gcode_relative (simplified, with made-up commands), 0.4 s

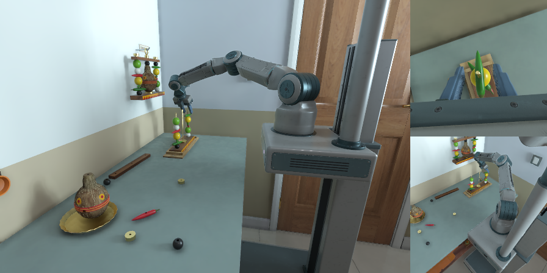R 618 -448 200, -14 -56 -82, -97 25 0, 44. Base. Camera 229 862 434, 20 -94 -28, -98 -21 1

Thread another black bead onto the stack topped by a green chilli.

G91 G1 X-25.3 Y49.4 Z47.3
